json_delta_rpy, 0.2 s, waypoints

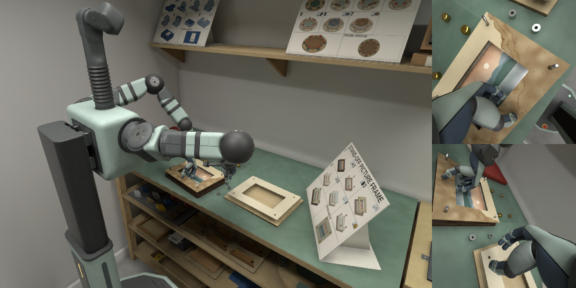R 412 -257 973, 0 0 -100, 86 51 0, 31, tips 12 18 104, 20 61 106, 5 61 105, -8 34 56. L 368 -22 903, -71 5 -71, -71 5 71, 19, tips 13 -24 104, 20 -55 105, 5 -55 105, -8 -34 56. Base. Camera -343 -886 1617, 66 61 -43, 68 -74 -1

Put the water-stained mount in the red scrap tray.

{"right": {"position": {"x": 0.1, "y": -0.1, "z": 0.0}, "thumb": {"thumb_x": 0.1, "thumb_y": -0.3, "thumb_z": 0.1}, "index": {"index_x": 0.1, "index_y": 0.2, "index_z": 0.0}, "middle": {"middle_x": 0.0, "middle_y": 0.2, "middle_z": 0.1}, "ring": {"ring_x": 0.0, "ring_y": 0.0, "ring_z": 0.1}}, "left": {"position": {"x": 0.0, "y": 0.0, "z": 1.5}, "rotation": {"roll": 0.1, "pitch": 0.6, "yaw": 0.0}, "grip": 0.15, "thumb": {"thumb_x": 0.0, "thumb_y": -6.0, "thumb_z": -1.0}, "index": {"index_x": 0.0, "index_y": 3.0, "index_z": 0.0}, "middle": {"middle_x": 0.0, "middle_y": 3.0, "middle_z": -1.0}, "ring": {"ring_x": 0.0, "ring_y": 0.0, "ring_z": -1.0}}, "base": {"forward": 0.0, "left": -0.1, "turn_left": 0.0}}
